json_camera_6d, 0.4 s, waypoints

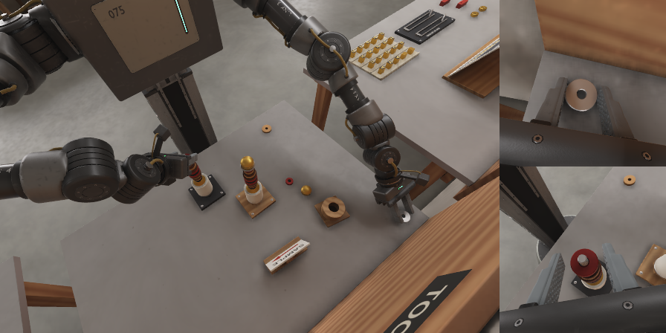R -179 -26 650, 20 -24 95, 98 8 -18, 47. L 468 145 721, 49 83 27, -81 55 -23, 37. Base. Camera 756, -11 -51 -85
{"right": {"position": [-0.179, -0.026, 0.650], "rotation": [0.032, -0.967, -0.254, 0.980, 0.081, -0.184], "gripper": 0.047}, "left": {"position": [0.468, 0.145, 0.721], "rotation": [0.335, 0.104, -0.936, -0.805, 0.547, -0.228], "gripper": 0.037}, "base": [0.000, 0.000, 0.000]}

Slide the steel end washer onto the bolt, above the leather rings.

{"right": {"position": [-0.180, -0.026, 0.648], "rotation": [0.033, -0.967, -0.253, 0.980, 0.081, -0.184], "gripper": 0.054}, "left": {"position": [0.468, 0.145, 0.720], "rotation": [0.335, 0.104, -0.936, -0.806, 0.546, -0.228], "gripper": 0.000}, "base": [0.000, 0.000, 0.000]}
